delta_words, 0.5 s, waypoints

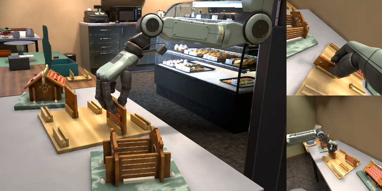R -81 285 829, 0 100 0, -88 0 -47, 3, tips 20 44 149, 31 66 150, 8 66 150, -13 49 79. Camera 371, 0 29 96, 100 -1 0

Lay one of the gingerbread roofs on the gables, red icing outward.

R left 1 up 39 away 1 cw 1 close 3t501511497i499495498m500495498r500500493
